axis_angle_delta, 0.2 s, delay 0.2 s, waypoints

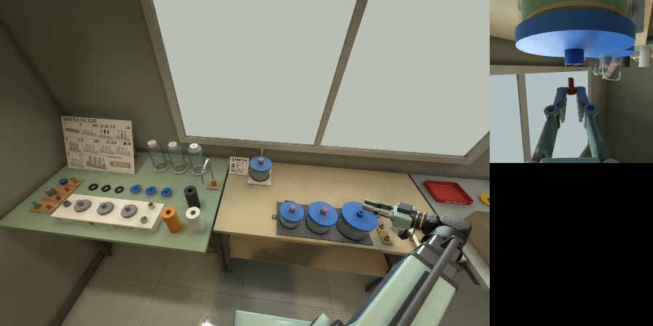R 537 -237 174, 55 77 -33, -82 57 -2, 15. Base. Camera 37 181 801, 73 9 -67, 13 -99 0

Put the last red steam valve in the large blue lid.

position: -0.5 0.1 -0.2; rotation: 0.89 -0.43 -0.17 3.6; gripper: 0.9
base: 0.0 0.0 0.0
